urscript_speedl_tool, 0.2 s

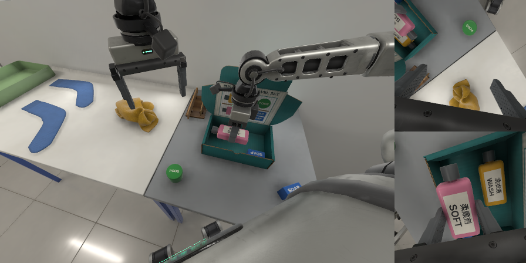R 119 366 297, -4 99 -11, 30 12 95, 50. L -92 205 276, 0 100 0, -92 0 -38, 110. Base. Head -23 50. Camera 1273, 0 77 64, 100 0 0

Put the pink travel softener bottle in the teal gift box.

speedl(in_tool([0.021, 0.008, 0.026, -0.02, -0.03, -0.15]), a=5) # right
rq_move(147) # right
speedl(in_tool([0.000, 0.000, 0.000, 0.00, 0.00, 0.00]), a=5) # left
rq_move(0) # left
set_base([0.000, 0.000, 0.00])
set_head([0.00, 0.00])
